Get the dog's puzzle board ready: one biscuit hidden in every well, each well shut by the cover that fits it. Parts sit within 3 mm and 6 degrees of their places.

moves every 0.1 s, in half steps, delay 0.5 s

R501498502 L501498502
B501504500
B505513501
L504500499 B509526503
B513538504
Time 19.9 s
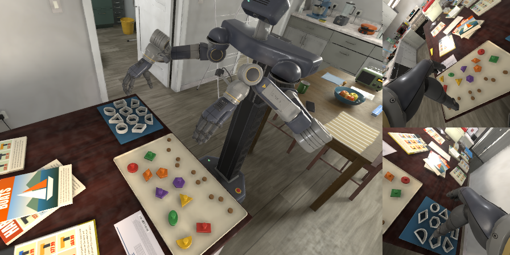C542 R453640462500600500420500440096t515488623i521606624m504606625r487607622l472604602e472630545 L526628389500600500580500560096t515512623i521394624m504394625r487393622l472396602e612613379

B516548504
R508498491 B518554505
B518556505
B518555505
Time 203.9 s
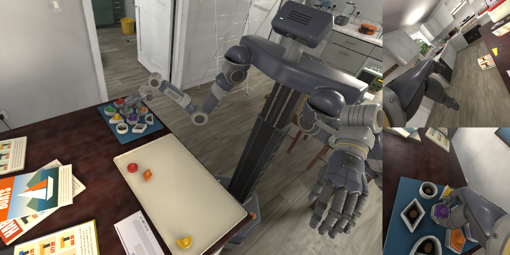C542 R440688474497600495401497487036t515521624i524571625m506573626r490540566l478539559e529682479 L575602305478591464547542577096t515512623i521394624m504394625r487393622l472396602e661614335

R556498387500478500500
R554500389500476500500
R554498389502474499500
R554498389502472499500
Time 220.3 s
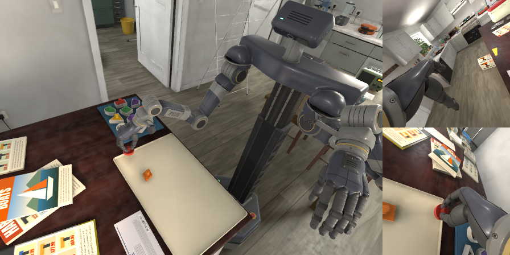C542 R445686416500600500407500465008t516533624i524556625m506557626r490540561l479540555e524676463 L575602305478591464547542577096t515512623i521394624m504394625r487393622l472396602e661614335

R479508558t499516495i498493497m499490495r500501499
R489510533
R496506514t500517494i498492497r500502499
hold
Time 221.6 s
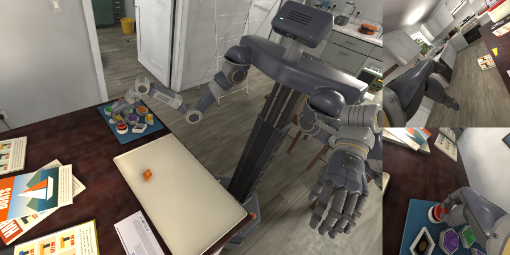C542 R428687456500600500402500481008t516533624i524556625m506557626r490543556l478542551e519676474 L575602305478591464547542577096t515512623i521394624m504394625r487393622l472396602e661614335

hold
R501500502500498500500
R503504500500490500500t499516495
R503510500500488500500
R503514503
R501514504
R501510502
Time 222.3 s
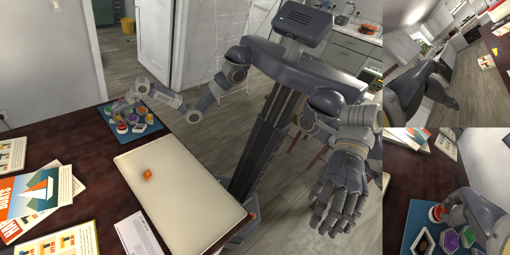C542 R428687456500600500402500481008t516533624i524556625m506557626r490543556l478542551e519676474 L575602305478591464547542577096t515512623i521394624m504394625r487393622l472396602e661614335

R501506502
hold
R501500502
hold
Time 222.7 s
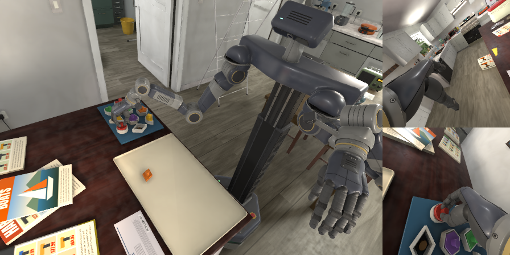C542 R428690456500600500403500476008t515533624i524556625m506557626r490543556l478542551e520677475 L575602305478591464547542577096t515512623i521394624m504394625r487393622l472396602e661614335

hold
Rt500509498i499497499m500495498
Rt500501500i500499500m500499500
Rt500499500i500502500m500502500
Rt500497500i500503500m500503500
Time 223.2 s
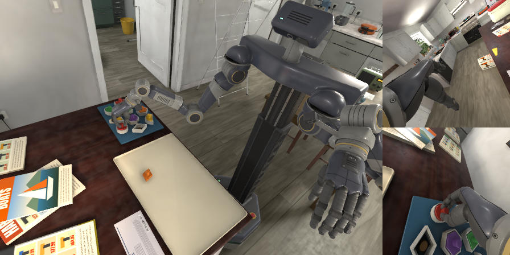C542 R428691456500600500403500476008t515533624i524556625m506557626r490543556l478542551e520677475 L575602305478591464547542577096t515512623i521394624m504394625r487393622l472396602e661614335

Rt500496500i500504500m500504500
Rt500492500i500509500m500510500r500499502l500499501
Rt500487499i500513500m500516499r500498505l501497503
Rt500487499m500516499r500499504l501498505
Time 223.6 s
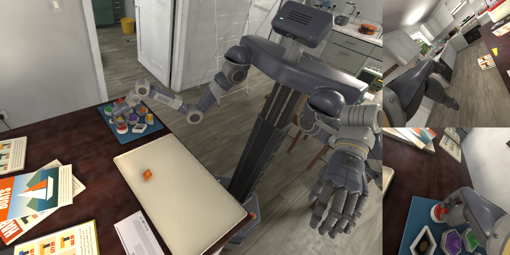C542 R428691456500600500403500476010t515532625i524556625m506557626r490543556l478542551e520677475 L575602305478591464547542577096t515512623i521394624m504394625r487393622l472396602e661614335

Rt500493500m500511499r501497504l501499503
Rt500501500m500501500r500498504l500500502
Rt500504500m500496500l500500502
Rt500504500r500500502
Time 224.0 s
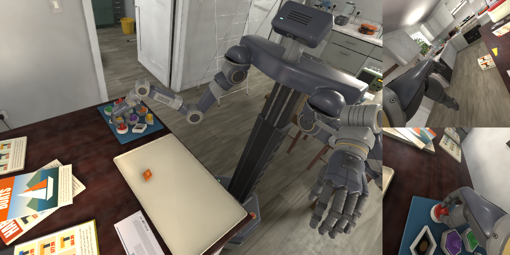C542 R428691456500600500403500476022t515527624i524563625m506564626r490543557l478541552e520677475 L575602305478591464547542577096t515512623i521394624m504394625r487393622l472396602e661614335

R503492500r500500502
R504482499l501500502
R511474485500498500500r500500502
R524470463500494500500r500501501
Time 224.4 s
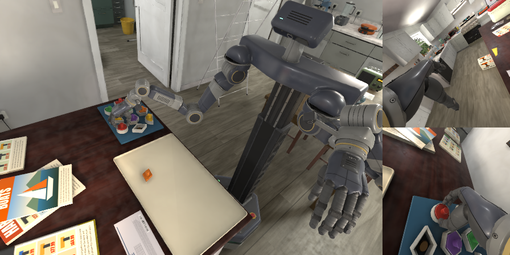C542 R428691456500600500403500476039t515520624i524572625m506575625r490539563l478539556e520677475 L575602305478591464547542577096t515512623i521394624m504394625r487393622l472396602e661614335

R538472440500486500500l500500501
R551480421500476500500l500500501
R560488410500470500500
R561494406499468498500
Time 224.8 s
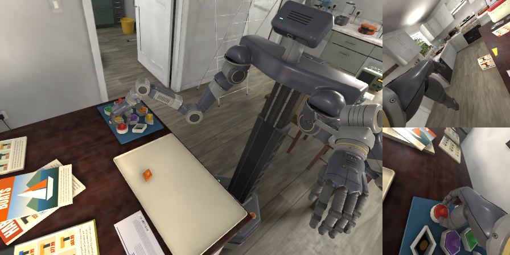C542 R429689455500600500403500476036t515522624i524572625m506573625r490539565l479539558e520676475 L575602305478591464547542577096t515512623i521394624m504394625r487393622l472396602e661614335

R560498405499468498500
R562498403500466500500
R563500405500466500500
R561500406499466498500
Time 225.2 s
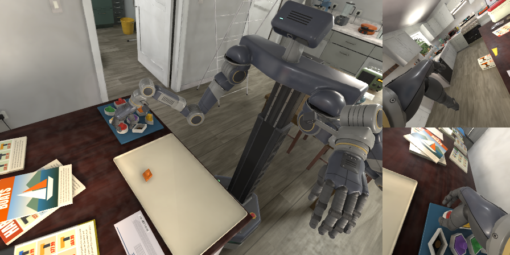C542 R438684440499600500407499463036t515521624i524572625m506573625r490540566l479539559e521677471 L575602305478591464547542577096t515512623i521394624m504394625r487393622l472396602e661614335

R560502405499468498500
R559506406500470500500
R554512419500476500500
R544520435498484501500
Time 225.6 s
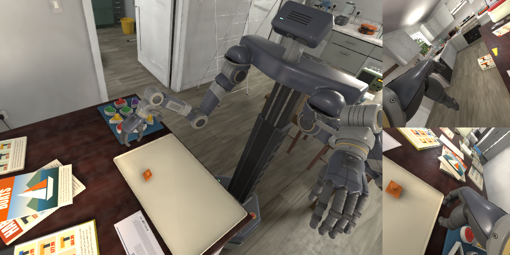C542 R452683419500600500420500440036t515521624i524572625m506573625r490540566l479539559e525678467 L575602305478591464547542577096t515512623i521394624m504394625r487393622l472396602e661614335

R530526455497492500500
R514526480
R505518496
hold
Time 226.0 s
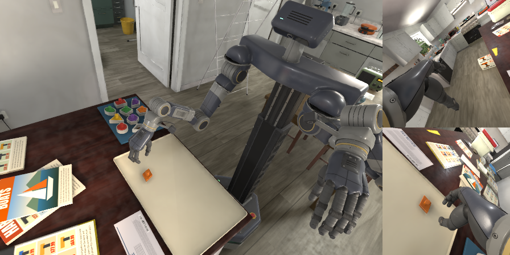C542 R467685395500600501438501422036t515521624i524572625m506573625r490540566l479539559e527677461 L575602305478591464547542577096t515512623i521394624m504394625r487393622l472396602e661614335

R500500503500498500500
hold
hold
R498516504t500504500i500496500m500496500
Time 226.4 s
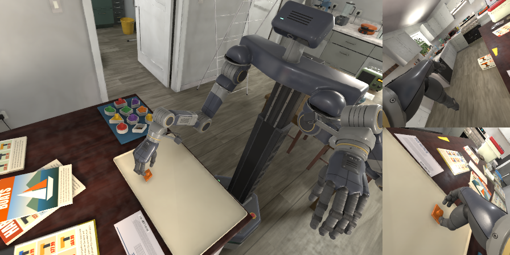C542 R471690389500600500440500420036t515521624i524572625m506573625r490540566l479539559e529678460 L575602305478591464547542577096t515512623i521394624m504394625r487393622l472396602e661614335

R498530504
R501528504i500496500
R501516504t500503500i500496500m500496500
Rt500503500i500496500
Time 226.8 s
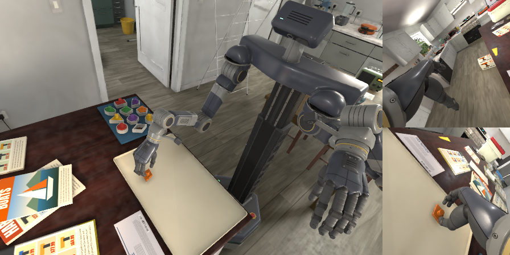C542 R471691389500600500441500419036t515521624i524572625m506573625r490540566l479539559e529678460 L575602305478591464547542577096t515512623i521394624m504394625r487393622l472396602e661614335

Ri500496500m500496500
Rt500503500i500496500m500496500
Rt500503500i500496500
Rt500503500i500495500m500496500
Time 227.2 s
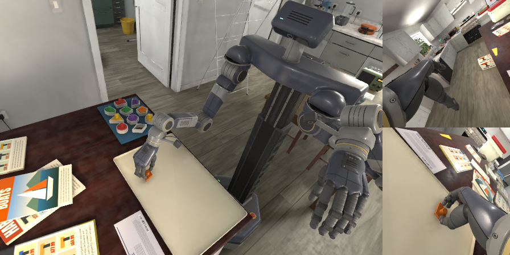C542 R471696389500600500441500419028t515525624i524568625m506569625r490540566l479539559e531679462 L575602305478591464547542577096t515512623i521394624m504394625r487393622l472396602e661614335

Rt500503500i500495500m500496500
Rt500504500i500495500
R500498503m500496500
R500486503t500499500i499499500m500499501
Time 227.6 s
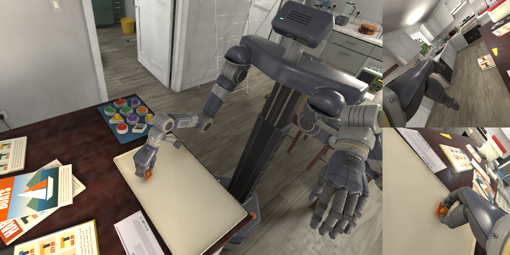C542 R471696389500600500441500419019t515529624i524562625m506563625r490540566l479539559e531680462 L575602305478591464547542577096t515512623i521394624m504394625r487393622l472396602e661614335

R498474510500502500500t501506498i499496498m500499499r500500499l500500499
R492460531500510500500t501513496i498493497m500496498r500500497l500500497
R485454556500518500500t502519494i498491497m500494497l501500497
R477462586500532500500i498491497m500494497r500500497
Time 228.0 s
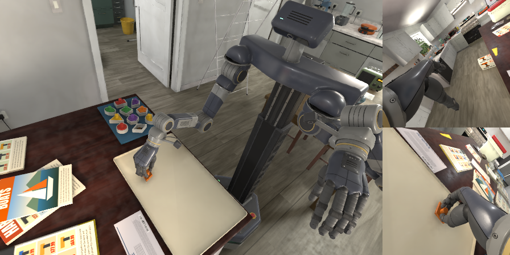C542 R471696389500600500441500419013t515531624i524558626m506560625r490540566l479539559e531680462 L575602305478591464547542577096t515512623i521394624m504394625r487393622l472396602e661614335

R471476610500544500500t502514496m500494498r500500497l501501498
R468488618500548500500l501501498
R467494620500550500500t502515495i498490496m499493497r500500497l500500498
R467498620500552500500t502518494i498489496m499492496r500500497l500500498
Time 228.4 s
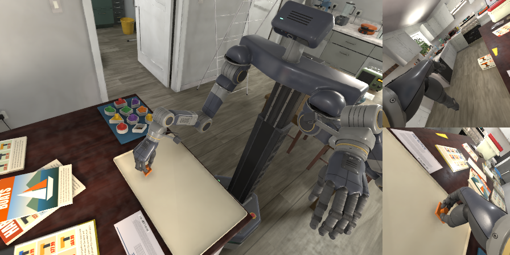C542 R469690393500600500437500422010t515533624i524557625m506558624r490540564l478539558e530679462 L575602305478591464547542577096t515512623i521394624m504394625r487393622l472396602e661614335

R468500621502552499500t503519493l500500498
R467502620502550499500t503520493i498488496m500492496r500501497l500501498
R468502616500546500500l500501498
R473502603500534500500
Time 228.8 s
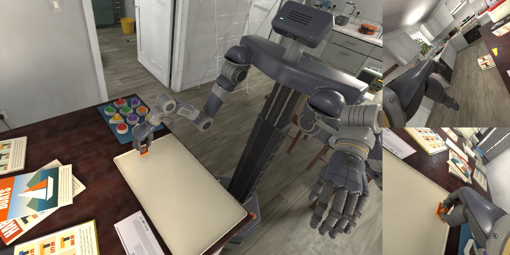C542 R463685417500600500415500447009t515534624i524557625m506558625r490540561l479540555e532682467 L575602305478591464547542577096t515512623i521394624m504394625r487393622l472396602e661614335

R479504585503522500500t501516495i497491496m500493497r499501499l500501499
R486508554t501513496i498492497m500494498
R494510529500502500500r500501499
R498506513i498492497r500502499
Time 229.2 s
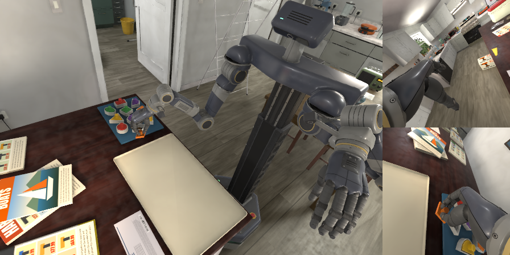C542 R454685446500600499401500488007t516534624i524556625m506558624r490541557l479541552e535684472 L575602305478591464547542577096t515512623i521394624m504394625r487393622l472396602e661614335

hold
R500500503
hold
R501500502500502500500
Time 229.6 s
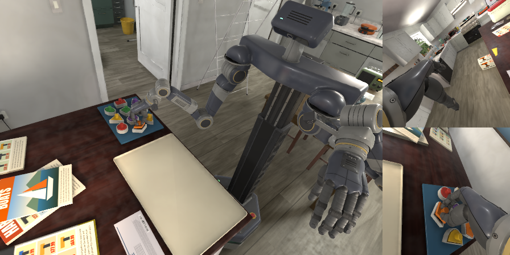C542 R451687458500600500400500498008t515534624i524556625m506558625r490542557l478541551e535684474 L575602305478591464547542577096t515512623i521394624m504394625r487393622l472396602e661614335

R501502502500508500500
R502506499500514500500
R502512499
R501514502
R501512504
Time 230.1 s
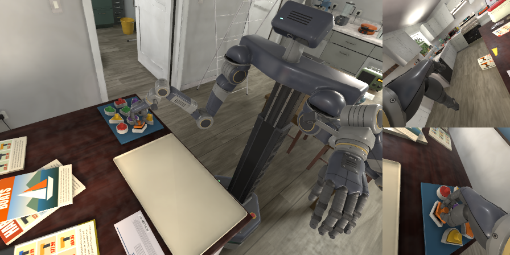C542 R450687459500600500400500498008t515534624i524556625m506558625r490543556l478542551e535684475 L575602305478591464547542577096t515512623i521394624m504394625r487393622l472396602e661614335

R501510504
R501506502
hold
hold
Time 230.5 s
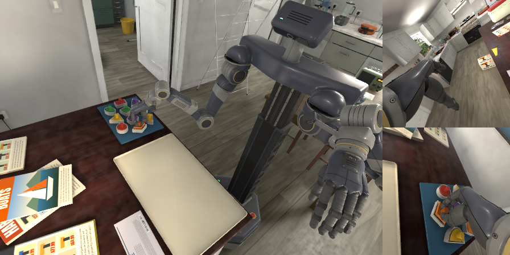C542 R450689459500600500400500504008t515534624i524556625m506558625r490543556l478542551e536685474 L575602305478591464547542577096t515512623i521394624m504394625r487393622l472396602e661614335

hold
Rt500507498i499496499m500497499
Rt501500500i500500501m500499500
Rt500498500i500502500m500502500
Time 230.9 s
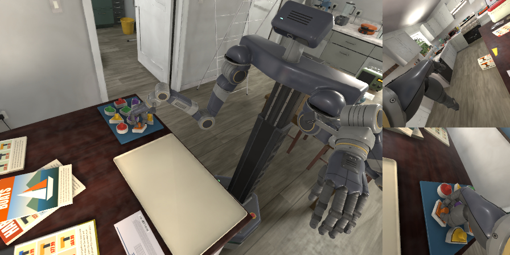C542 R450691459500600500400500504008t515534624i524556625m506558625r490543556l478542551e537685475 L575602305478591464547542577096t515512623i521394624m504394625r487393622l472396602e661614335

Rt500497500i500503500m500503500
Rt500497500i500504499m500504500
Rt500493500i501511500m500508500r500499502l500499501
Rt500485500i502522499m500516500r500496503l501497503
Rt500479500i501531499m500522500r500499505l501498505
Rt500479500i497534497m501522500r500499503
Rt500487500i497516499r500501505
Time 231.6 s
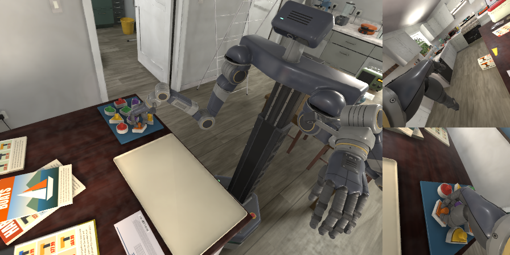C542 R450691459500600500400500504013t515531624i524558625m506560625r490543556l478542551e537685475 L575602305478591464547542577096t515512623i521394624m504394625r487393622l472396602e661614335

Ri499501501l500500502
Ri501493502
Rr500500502l500500502
hold
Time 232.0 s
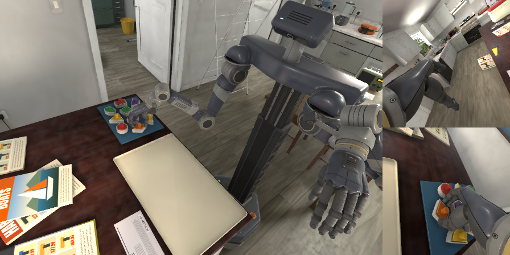C542 R450691459500600500400500504060t515510625i525589624m506583625r490541560l479539555e537685475 L575602305478591464547542577096t515512623i521394624m504394625r487393622l472396602e661614335

Rl500500502
Rr500499501
R500494503
R500484503r500499501
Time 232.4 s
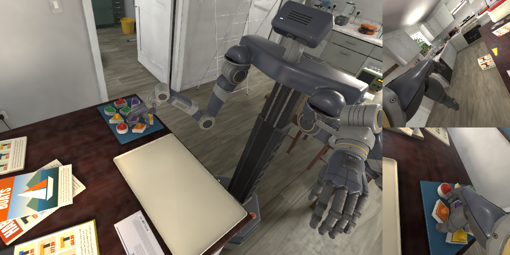C542 R450691459500600500400500504070t515504624i524590625m507589625r490541565l478539558e537685475 L575602305478591464547542577096t515512623i521394624m504394625r487393622l472396602e661614335

R503470503e481492503
R503454503
R504434502500496500500
R507416502500494500500
R510406505500492500500
R515400505500492500500
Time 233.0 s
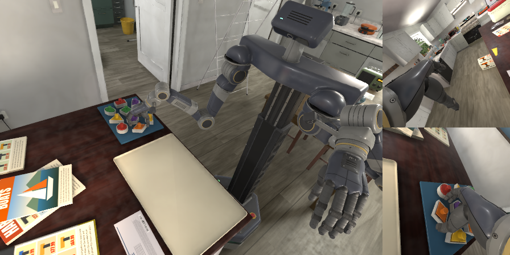C542 R450689459500600500400500504070t515504624i524589625m507589625r490540566l478539559e535684475 L575602305478591464547542577096t515512623i521394624m504394625r487393622l472396602e661614335

R518416505500494500500
R517446504500496500500
R515468505499496498500
R512472505500496500500
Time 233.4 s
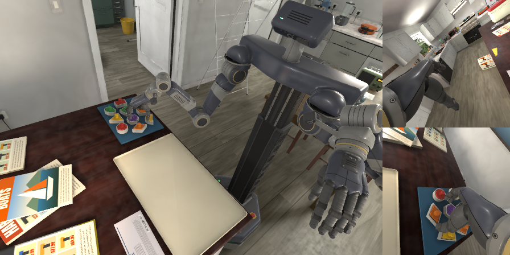C542 R451673459500600500400500501070t515504624i524589625m507589625r490540566l478539559e525679472 L575602305478591464547542577096t515512623i521394624m504394625r487393622l472396602e661614335

R508466506500498503500e494478439
R512472505500498500500e512468389
R520482501e515466402
R532480506502496499500e517464413
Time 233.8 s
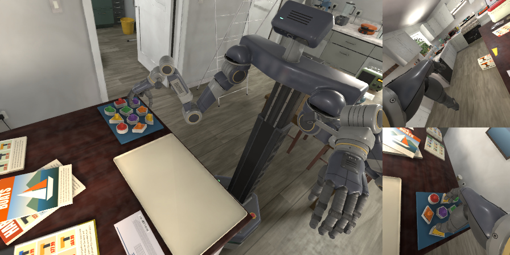C542 R455658460500600500400500497070t515504624i524589625m507589625r490540566l478539559e516673470 L575602305478591464547542577096t515512623i521394624m504394625r487393622l472396602e661614335

R560478514500494500500e533450394
R578484519500494500500e547446395
R574494518502496499500e545458424
R557502514e534476454
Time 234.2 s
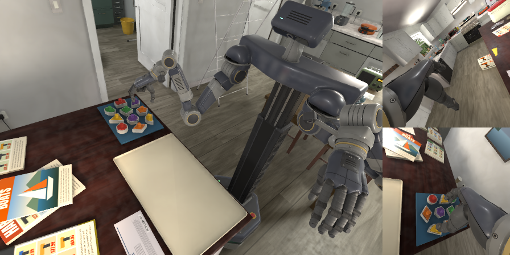C542 R457652461499600499400499495070t515504624i524589625m507589625r490540566l478539559e516668458 L575602305478591464547542577096t515512623i521394624m504394625r487393622l472396602e661614335

R536504511e522486473
R518504508e512492487
hold
R501500504
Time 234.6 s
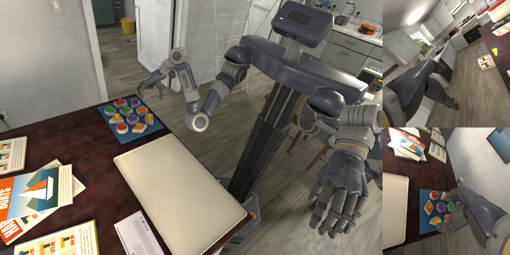C542 R468648463499600499400499491070t515504624i524589625m507589625r490540566l478539559e523659437 L575602305478591464547542577096t515512623i521394624m504394625r487393622l472396602e661614335

hold
hold
hold
hold
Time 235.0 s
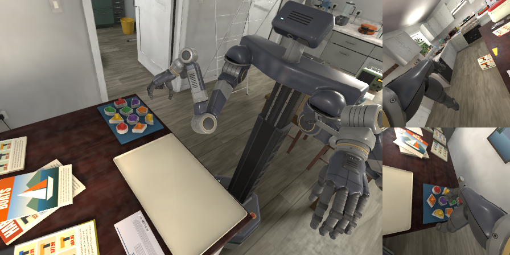C542 R477649465500600500400500491070t515504624i524589625m507589625r490540566l478539559e529655430 L575602305478591464547542577096t515512623i521394624m504394625r487393622l472396602e661614335

hold
hold
hold
hold
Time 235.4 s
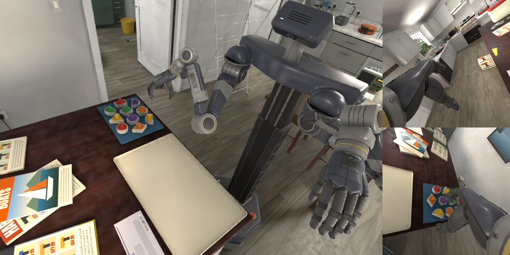C542 R477649465500600500400500491070t515504624i524589625m507589625r490540566l478539559e529655430 L575602305478591464547542577096t515512623i521394624m504394625r487393622l472396602e661614335

hold
hold
hold
hold
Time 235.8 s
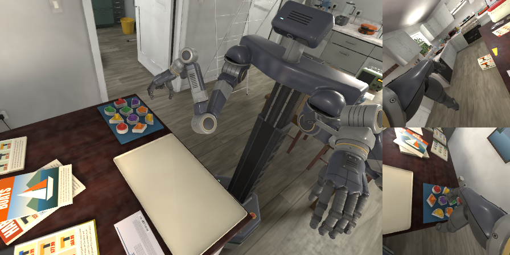C542 R477649465500600500400500491070t515504624i524589625m507589625r490540566l478539559e529655430 L575602305478591464547542577096t515512623i521394624m504394625r487393622l472396602e661614335

done
